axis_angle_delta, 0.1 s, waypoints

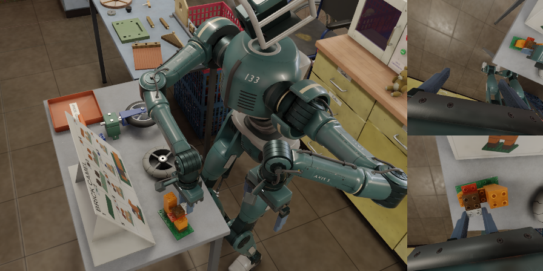R 405 147 91, 1 0 -100, -1 -100 0, 30. L 321 371 278, 0 0 -100, 0 -100 0, 110. Base. Camera 811 729 1129, -43 -55 -71, -82 57 5

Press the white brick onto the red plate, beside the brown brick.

right position: 0.0 -0.1 -0.8; rotation: 0.48 0.49 -0.73 0.6; gripper: 2.0
left position: 0.1 0.0 0.0; rotation: -0.36 0.93 0.06 0.1
base: 0.0 0.0 0.0
